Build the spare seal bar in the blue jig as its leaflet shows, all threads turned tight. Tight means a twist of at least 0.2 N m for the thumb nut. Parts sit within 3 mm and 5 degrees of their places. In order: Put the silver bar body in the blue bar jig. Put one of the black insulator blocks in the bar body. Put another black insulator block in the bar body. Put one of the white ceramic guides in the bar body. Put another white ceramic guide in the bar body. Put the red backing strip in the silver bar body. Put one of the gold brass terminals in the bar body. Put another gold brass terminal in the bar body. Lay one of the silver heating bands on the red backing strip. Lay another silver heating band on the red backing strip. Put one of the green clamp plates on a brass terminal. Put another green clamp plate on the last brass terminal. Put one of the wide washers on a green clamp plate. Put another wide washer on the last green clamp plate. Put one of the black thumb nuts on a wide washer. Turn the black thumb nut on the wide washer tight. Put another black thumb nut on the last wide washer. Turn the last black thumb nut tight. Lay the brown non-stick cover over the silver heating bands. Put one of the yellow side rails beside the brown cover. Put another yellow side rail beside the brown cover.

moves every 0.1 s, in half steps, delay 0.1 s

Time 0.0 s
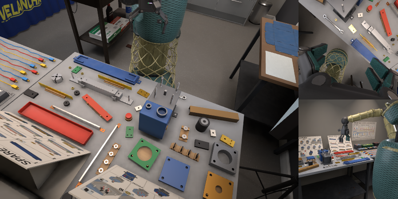C552 R504597419500600499400500498112e416512497

hold
B502500506
B508500521
R504502496 B515501538
B520501549
B520501548
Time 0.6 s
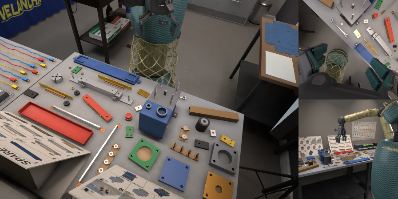C552 R517597413501600499401500490112e421512486

B515501538
B508500521
R498496506
R496496504
hold
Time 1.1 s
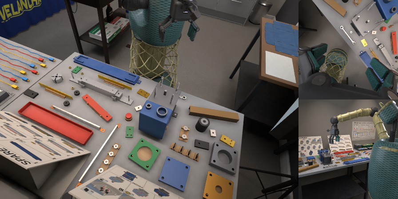C552 R533597408500600500402500481112e433512468

hold
hold
R500500502
hold
hold
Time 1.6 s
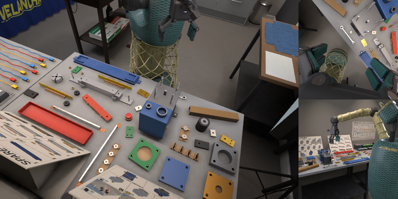C552 R532597408500600500402500481112e433512468

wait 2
R498504500500498500500
R496508500502496500500e504498500
R494514498504492502500e510492503
R490518497506490502500e514492503
R488524497506488501500e514490505
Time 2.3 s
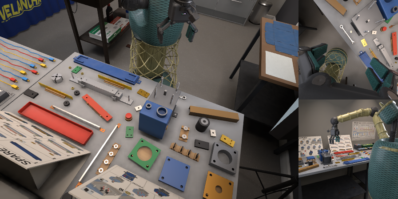C552 R531599407500600501403500477112e433512469

R482528496506486501500e515490507
R478530496508484501500e519488508
R474534494508482501500e521486508
R470536493508482501500e523484508
R466536493510480501500e527484508
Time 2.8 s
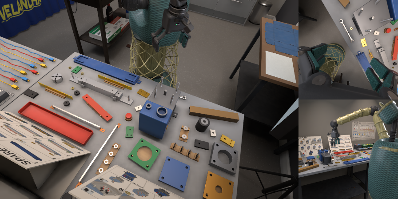C552 R526607406499600508407501464112e438509470

R461536491508478499500e529484510
R457536490508478499500e529482514
R451534490508478497500e531480515
R447532489506480497500e533480517
R443528487504480496500e533480517
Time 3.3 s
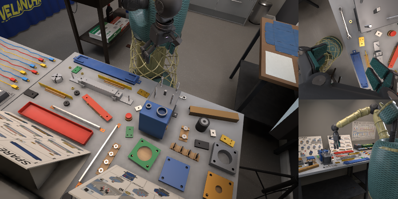C552 R515617403498599516416507446112e445505473

R439524489502478494500e535480519
R435520486501478494500e534478521
R431518486500480496500e537480519
R429512488498482496500e536480521
R427506488497482494500e534480523
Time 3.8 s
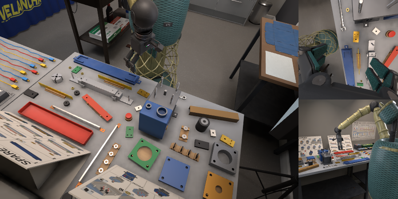C552 R497624400500598519429513431112e453500478

R425502490494482496500e534482523
R427498488492482497500e534484523
R429494490492482497500e534484523
R428490492492484499500e532484521
R430488494490486499500e530486521
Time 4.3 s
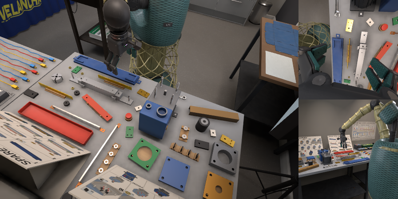C552 R479625397502599515442513420112e461495484

R434486494490486501500e528488520
R440482497490488501500e529488518
R446482497492488501500e527490516
R452484498492490503500e523492514
R458486498494492503500e519494512
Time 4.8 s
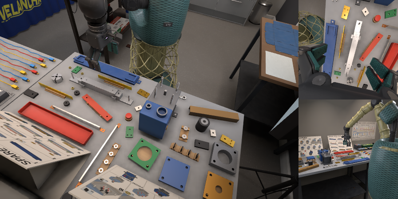C552 R459620395502600506454506411112e467492489

R464486501494494501500e517494509
R472488502496494502500e513496509
R482492500496496502500e509498507
R490496499498498502500e508498503
hold
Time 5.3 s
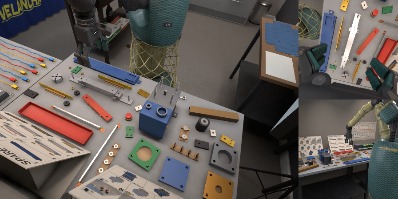C552 R450617395501600500459501409112e470491491

R498498502
hold
hold
R502534500
R504570500500500500460
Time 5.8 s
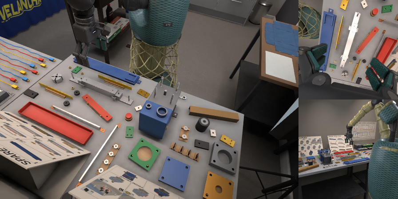C552 R449617395500600500460500409112e471491492

R502600498500500500460
R500610498500500500460
R502598502500500500463e495532437
R502574502
R502540502498500502500
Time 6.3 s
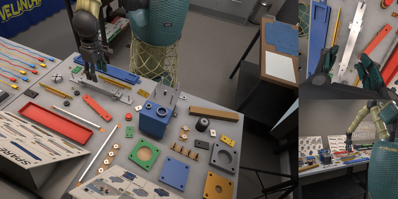C552 R449642395500600501460501409059e468498477

hold
hold
R502498500
hold
hold
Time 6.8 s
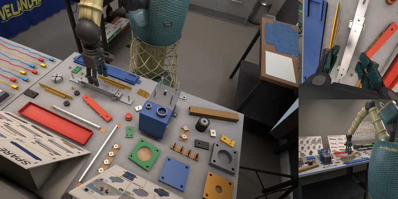C552 R450647395500600500460500409059e468500473

hold
hold
hold
R500518500
R498538498
R498548498
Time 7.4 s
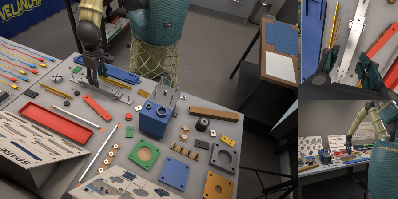C552 R450648395500600500460500409059e468500472

R500548498500498498500
R502542502
R500532502
R500518500
hold
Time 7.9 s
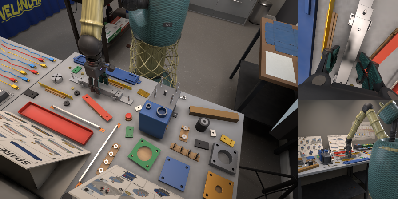C552 R449661395500600500460500408059e465506464

hold
R500498502500500500460
R500500500500500500460
R500500500500500500460
R502500500500500500460
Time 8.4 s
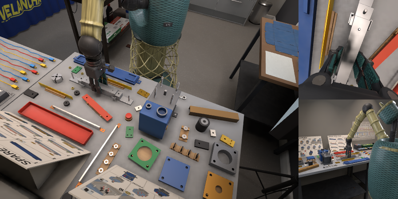C552 R449661395500600500460500408031e464506464

hold
hold
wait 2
R501472514
R501446532
R501434556
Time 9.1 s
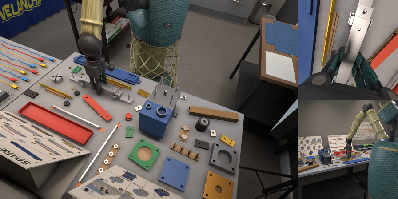C552 R449658396501600500460501408032e464505466

R501438578e517452580
R502458591e514458575
R500476592e506468569
R500494594e501476556
R502506593e498484546
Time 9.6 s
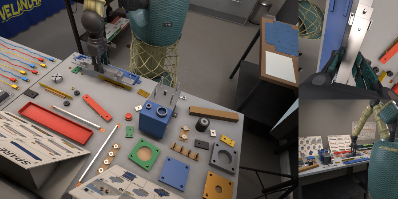C552 R449649419501600500460500408032e466494485

R504518577500502502500e496494526
R505524557e496502506
R504516528e498502496
Re500502496
R502492502
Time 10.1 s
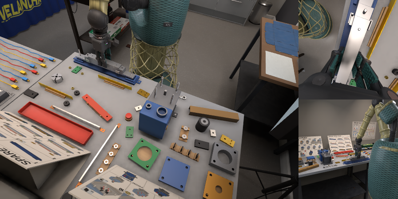C552 R450654434500600500460500408032e465491490

hold
hold
hold
R502496500
R502500500
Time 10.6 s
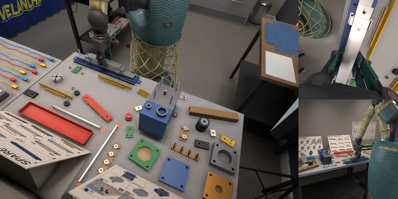C552 R450654434500600500460500408032e465491491

R502502500
R502500500
R502500500
R502500502
R502500502
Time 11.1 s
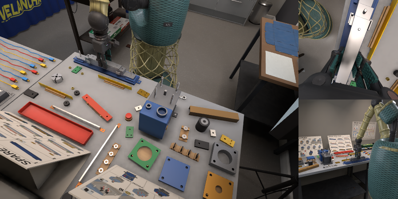C552 R450656434500600500460500408032e465492489

hold
R500498500
hold
hold
R502496502
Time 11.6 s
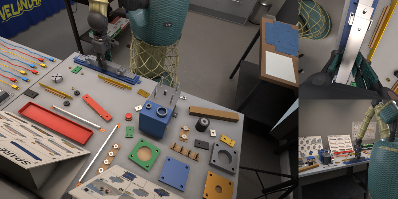C552 R450657434501600499460500408032e463492488

hold
R502496502502498502500
R500494504
hold
R500492500
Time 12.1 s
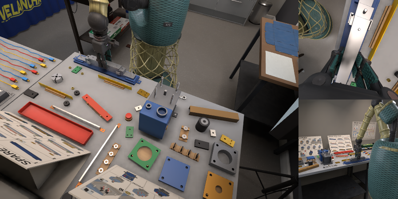C552 R450657434501600500460500408032e463493488

R500494498
R498494498500502500500
hold
R502492500
hold
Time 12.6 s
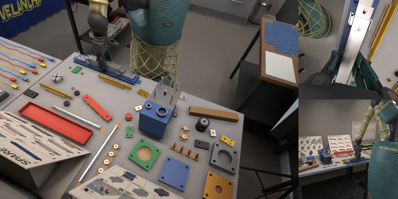C552 R450657434500600500460500408032e464493488

R502494500500500500500
hold
hold
hold
hold
R502496502
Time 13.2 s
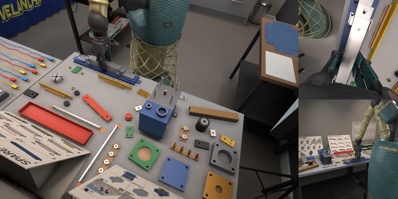C552 R450657434500600500460500408032e464493487

R502498502
R502500500
R500498500
hold
R500496502
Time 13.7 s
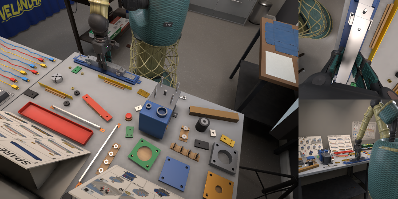C552 R450658434500600501460500408032e464493486

hold
hold
R502494500500500500500
hold
hold
hold
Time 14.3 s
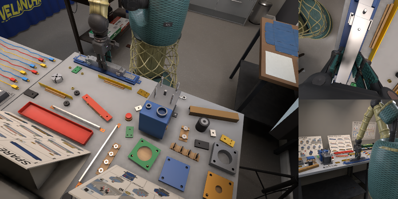C552 R450658434500600500460500408032e464493486

hold
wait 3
R502498502500500500512
hold
hold
R500500500
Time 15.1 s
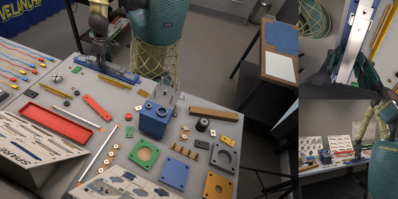C552 R450658434500600500460500408044e464493487

R500492500
R500460500
R494430498498500500510
R471426484
R443442465
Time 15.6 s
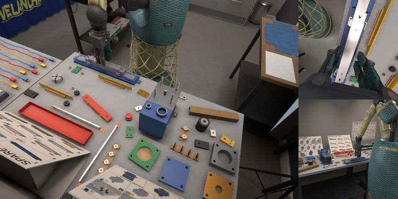C552 R449648434500600499460500408051e465490495

R414466447
R397482435e446518471
R391492433e441526457
R391498431e438532455
R389506430500498502500e434538452
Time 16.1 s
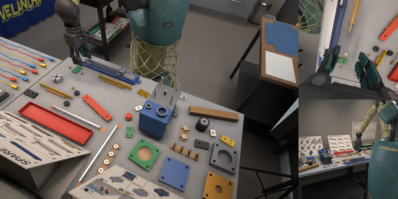C552 R424640418501600500460500408054e452492494

R389510430e434542450
R391514431500498502500e434546448
R393518431e432552448
R393526431498498502500e432558446
R393532431498498502500e434564444
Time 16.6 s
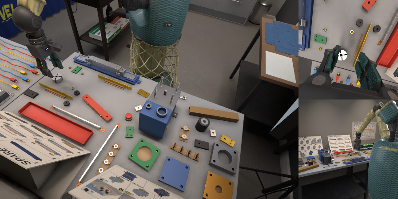C552 R394644399501600501462501408054e433504481

R399540433e436570444
R411548440498498502500e442570447
R433552456
R458548472
R483528489
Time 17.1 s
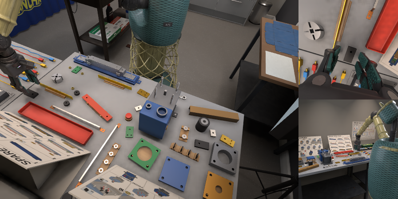C552 R371656384501600500463501407054e417522468

R498508498
hold
hold
hold
R498504500
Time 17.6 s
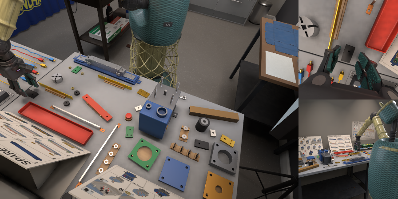C552 R370657383500600500463500407054e415525466

R496518502500502500500
R498530502500504500500
R502532502500504500500
R502526502
R500514502
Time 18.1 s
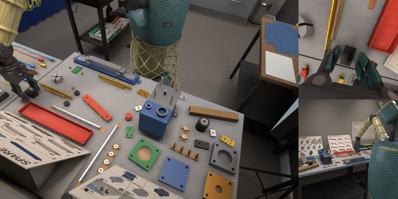C552 R369664383500600500461500408054e414527463

R500504500
R502498500
R502498502500500500460
R502498502500500500460
R502498500500500500460
R502498500500500500460
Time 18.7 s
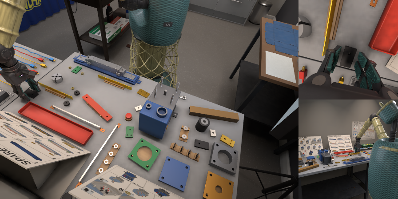C552 R369665383500600500461500408042e413529463

R502498500500500500490
R500498500500500500490
R500498500500500500490
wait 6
R502496502
hold
hold
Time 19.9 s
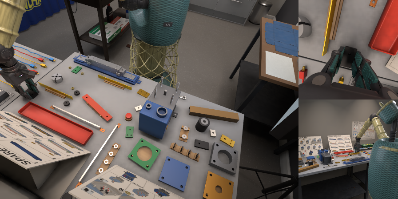C552 R369665383501600500461500408031e413529463

hold
R516474505
R535448511
R564436521
R592440528
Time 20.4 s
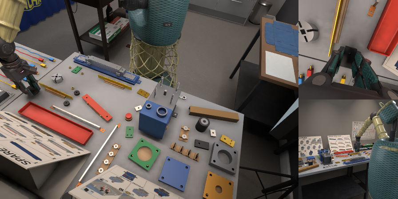C552 R374659385501600499461500408031e416524465

R608448531
R614458534e570448524
R612468533
R608476533
R605482535
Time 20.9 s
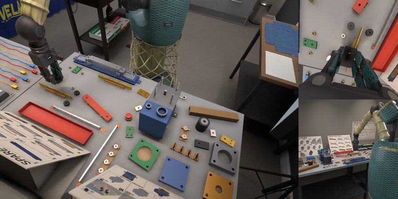C552 R403646393499600499461499408031e435508474

R609482535
R615480536
R616482534
R614488534e576472523
R612492533502502498500e576476523
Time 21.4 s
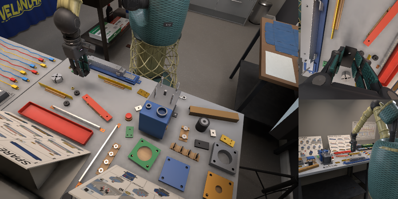C552 R433642403500600499461499408031e453497481

R616492534e570478526
R615494536e566480526
R613498536
R612504533
R610510533
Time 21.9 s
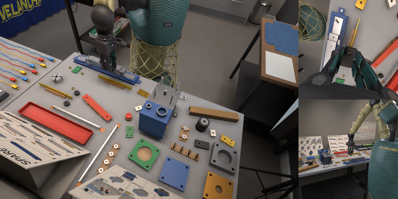C552 R464641412499600500460500408031e474492488

R602518533
R578526525
R551530516500500498500e529508486
R525520508
R510508503
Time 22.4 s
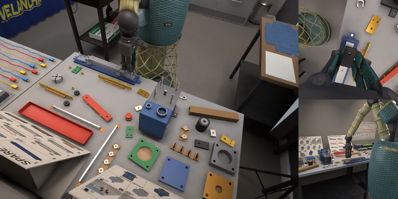C552 R484647419500600500460500408031e488491489

hold
hold
hold
hold
hold
hold
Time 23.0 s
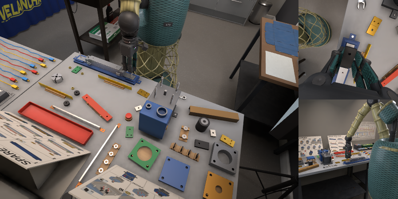C552 R485647419500600500460500408031e489492489

R500500498
hold
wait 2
R500502502
R498506502
R496508500
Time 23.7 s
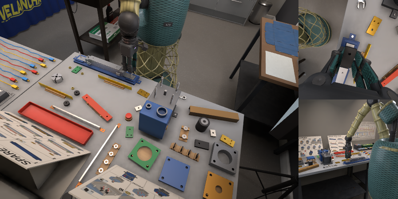C552 R485648419500600500460500408031e488492488

R498506500
R502506500
R504506500
R502508500
R500508500
